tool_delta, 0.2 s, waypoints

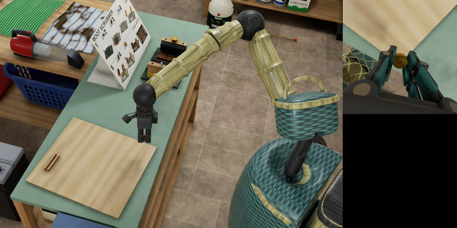R -36 1316 1051, 0 100 1, -2 -1 100, 25. Camera 1417, 4 75 66, 100 -5 0

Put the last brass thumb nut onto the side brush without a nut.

R497518497500500489476
